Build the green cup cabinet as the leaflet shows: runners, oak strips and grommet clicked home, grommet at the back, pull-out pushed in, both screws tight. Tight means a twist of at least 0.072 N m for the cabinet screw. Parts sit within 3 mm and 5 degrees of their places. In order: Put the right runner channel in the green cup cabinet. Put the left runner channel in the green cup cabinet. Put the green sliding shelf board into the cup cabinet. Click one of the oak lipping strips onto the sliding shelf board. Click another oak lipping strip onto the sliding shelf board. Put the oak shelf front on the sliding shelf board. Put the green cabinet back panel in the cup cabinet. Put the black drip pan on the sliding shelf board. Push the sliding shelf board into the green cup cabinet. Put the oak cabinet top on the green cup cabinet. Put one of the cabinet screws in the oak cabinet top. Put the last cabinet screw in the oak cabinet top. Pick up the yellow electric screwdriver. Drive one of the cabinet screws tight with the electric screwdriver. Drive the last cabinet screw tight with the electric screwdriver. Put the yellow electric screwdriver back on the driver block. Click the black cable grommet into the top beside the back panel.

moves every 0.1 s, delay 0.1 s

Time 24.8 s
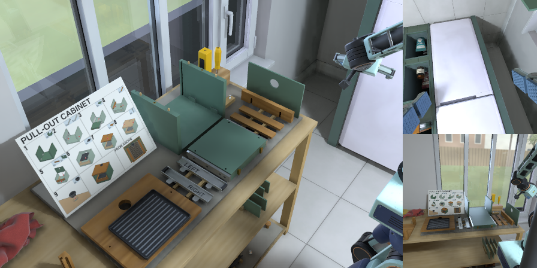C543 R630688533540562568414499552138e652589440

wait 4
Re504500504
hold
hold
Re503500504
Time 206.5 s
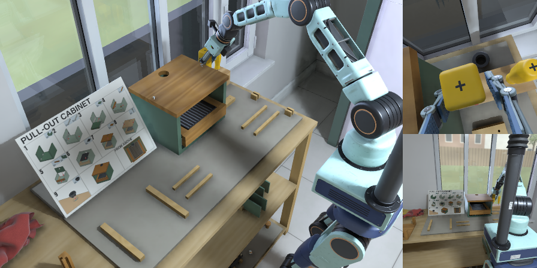C543 R501736614463586534566499575056e575634529

R500500500500500500460
R501500500500500500490
R501500500500500500490
R500500500500500500490
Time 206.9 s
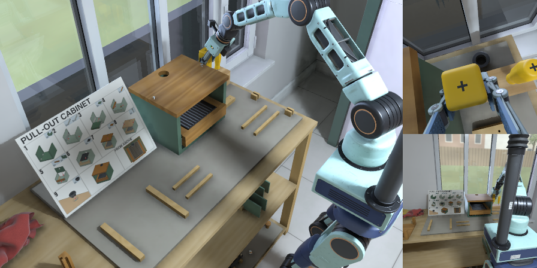C543 R501736614463586534566499575042e575634529

hold
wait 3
R500494500
R500486500
R500474500
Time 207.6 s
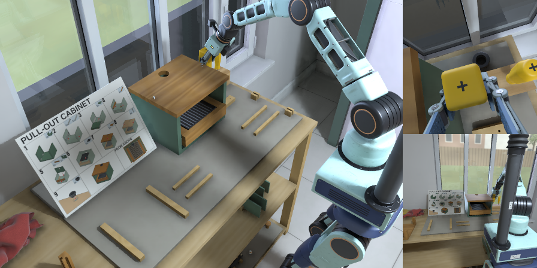C543 R501735614463586534566499575041e575634529

R501465500
R501460500
R500457500
R499449499
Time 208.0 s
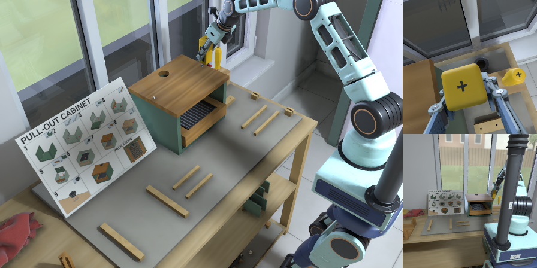C543 R501720614463586534566499575041e577628526

R500443497
R500438497
R499440495
R494450488
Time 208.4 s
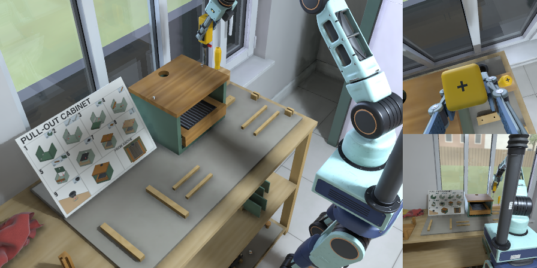C543 R502695613463586534566499575041e579620521

R487461479
R480478468
R474490460
R472496456
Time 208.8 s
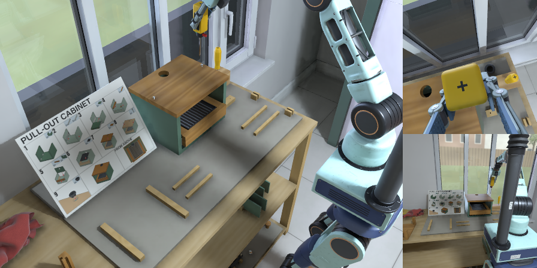C543 R495681603462586534566499575041e579615513

R471496454500499499500
R472496454
R472497454
R472497455
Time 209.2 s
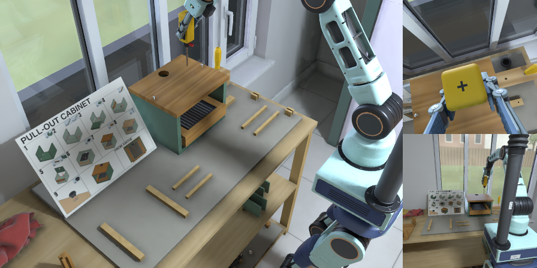C543 R482680583463586534566499575041e575610503

R472496455499499500500
R471496455
R472497456
R473497456
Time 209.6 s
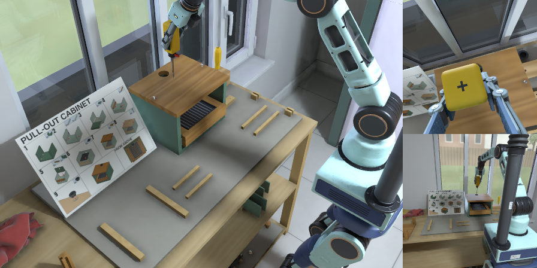C543 R470679563462587533565500576041e570608494

R473498457
R475501463
R479504470
R485505480500499500500
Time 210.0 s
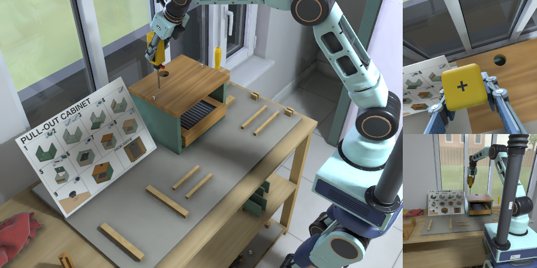C543 R459679546462587533565500576041e565609486

R490503488
R496501495
R499500498
hold
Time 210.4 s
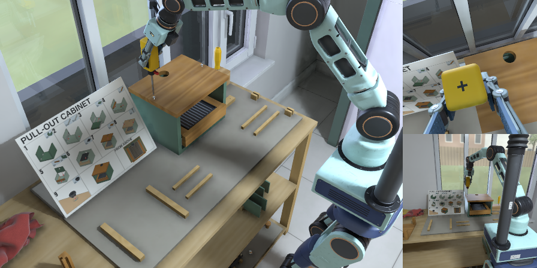C543 R455681541462587533565500576041e562611484

hold
R500501499
R500502498501500499500
R499503498
R499503499501501499500
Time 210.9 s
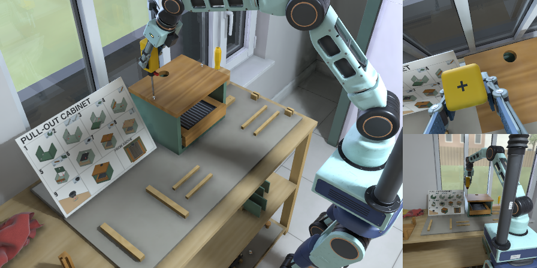C543 R454682541463587533564499576041e561611484

R500504500
R501504500
R501503500
R501505500
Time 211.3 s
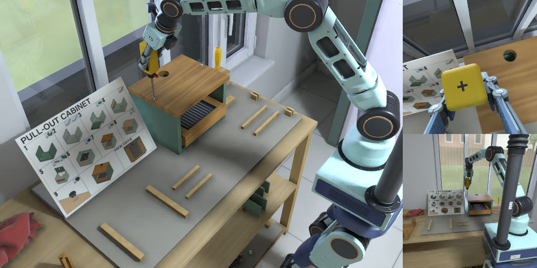C543 R454683541463587534565498576041e560612484

R500508500
R500510500
R500511501
R499512501
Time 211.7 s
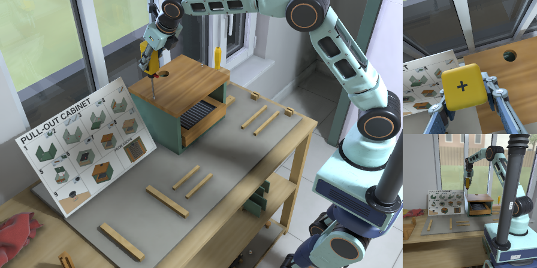C543 R455683541463586534565498576041e561612483

R499513501
hold
hold
hold
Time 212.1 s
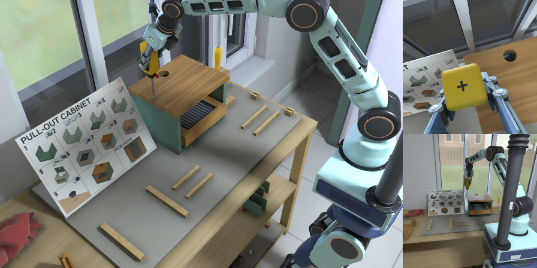C543 R455684541463586534565498576041e560612484

hold
hold
hold
hold
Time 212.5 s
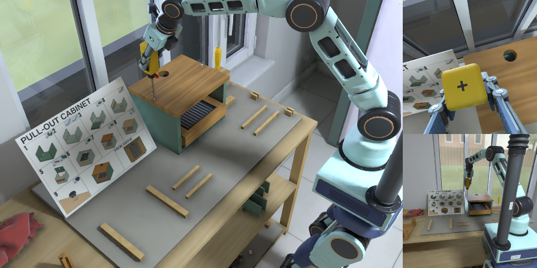C543 R455684541463586534565498576041e560612484

R500512501
hold
hold
hold
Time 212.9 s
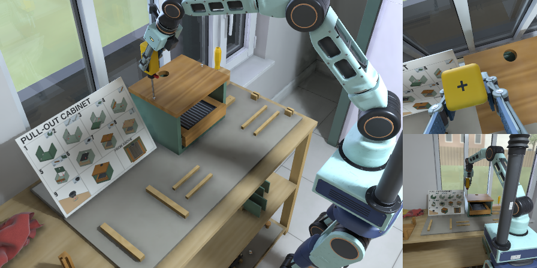C543 R455684541462586534565498576041e561612484

hold
hold
hold
hold
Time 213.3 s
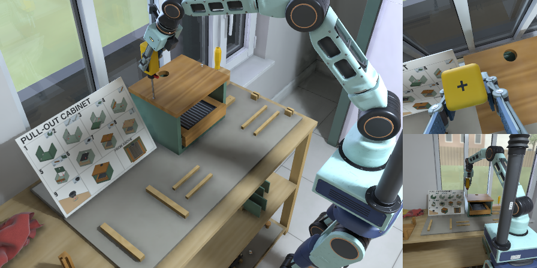C543 R455684541463586534565498576041e561612484

hold
hold
hold
hold
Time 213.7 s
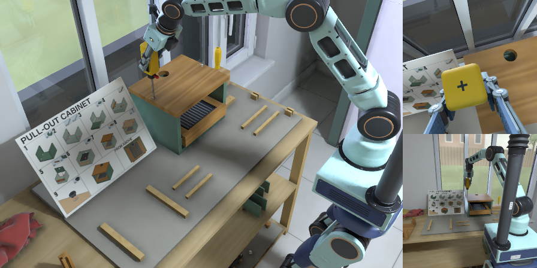C543 R455684541463586534565498576041e560612484

hold
hold
hold
hold
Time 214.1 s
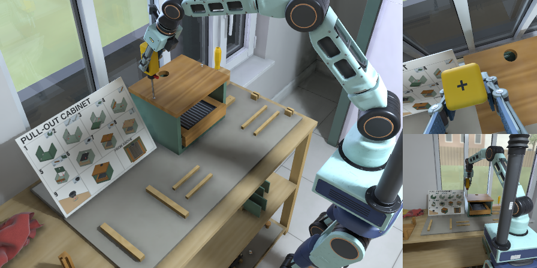C543 R454685541462586534565498576041e561612484

hold
hold
hold
hold
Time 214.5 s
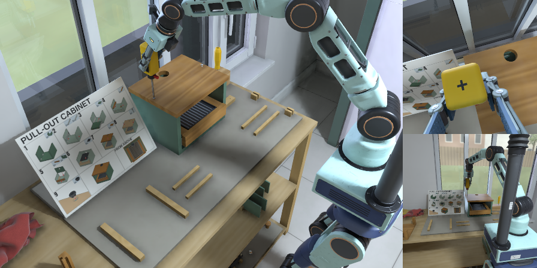C543 R454685541462586534565498576041e560612484

hold
hold
hold
hold
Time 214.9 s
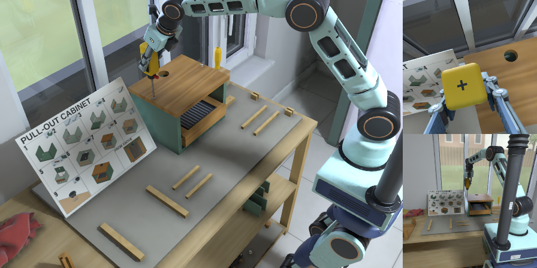C543 R454685541462586534564498577041e561612484

hold
hold
hold
hold
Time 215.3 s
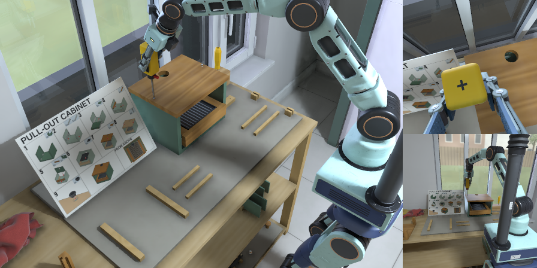C543 R454685541462586533563498577041e561612484

hold
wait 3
R500507500499501499500
R500505500499500499500
R500502500499498499500
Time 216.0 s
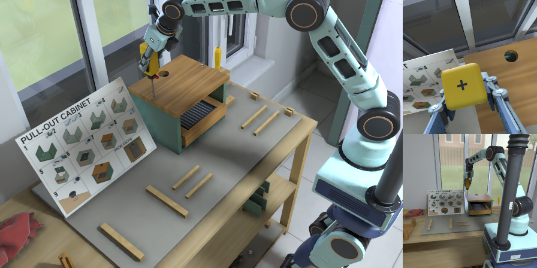C543 R454685541462586534564498577041e561612484

R501498500500497499500
R501493500
R501487500500498500500
R502483502
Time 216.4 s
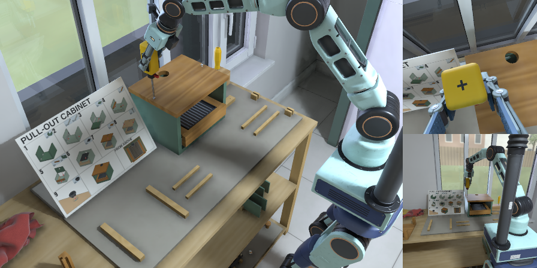C543 R454683541462586532561498579041e562611484

R505484507500500500500
R514488516
R523493527
R531497536
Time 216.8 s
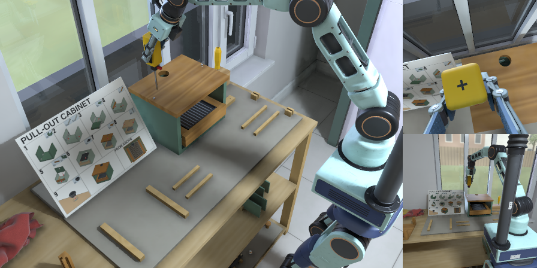C543 R458678546462587532561497579041e564610486

R534499539499501500500
R534499539
R534499539500501500500
R534499540501501500500
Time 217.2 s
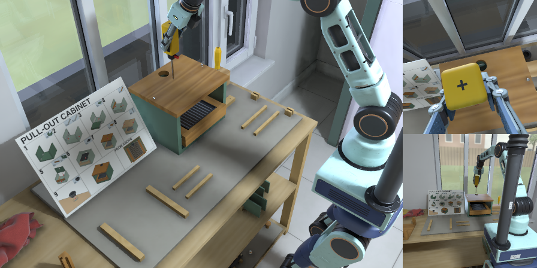C543 R473678563462587532561498579041e571607492

R534499539
R534499539500502500500
R534499539
R534499539
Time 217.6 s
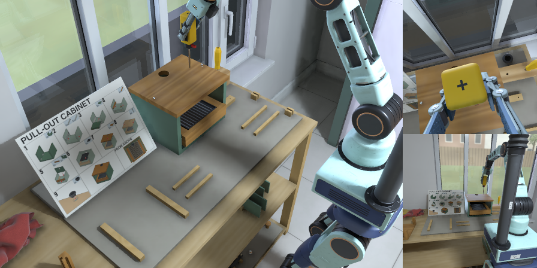C543 R488678580463587533563498578041e578606498

R533499538
R527500532501501500500
R519501523
R505503505
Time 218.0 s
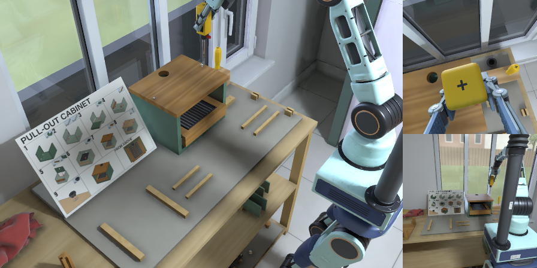C543 R501678595463587533564498577041e583607505

R493505490500501500500
R489504486
R491503489
R496501495
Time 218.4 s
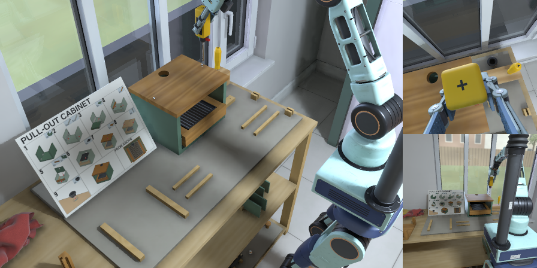C543 R498680593463587534564497576041e582607504

hold
hold
R500502500
R500505500
R500506500
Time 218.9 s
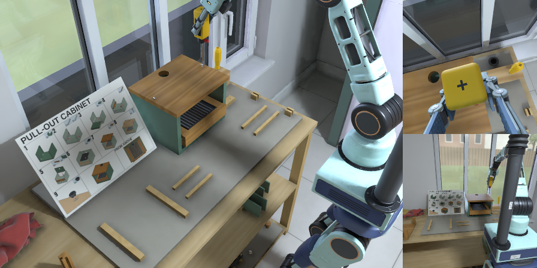C543 R498681592463587534564498576041e582607504

R500505500
R500505500
R501504500
R500505499
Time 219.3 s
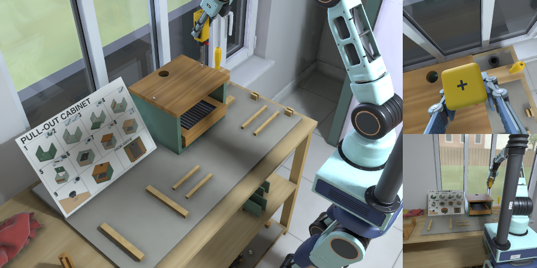C543 R498684592463587534564497576041e581607504

R500507500
R500510500
R499512500
R499513500
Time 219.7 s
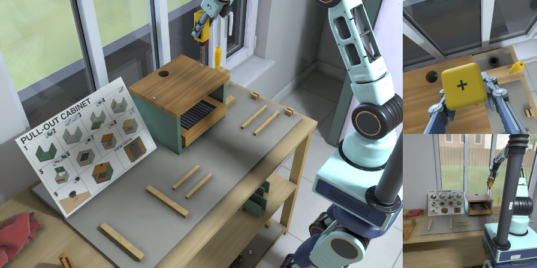C543 R498684592463586534564497576041e581607504

R499514500
hold
R499515501
hold
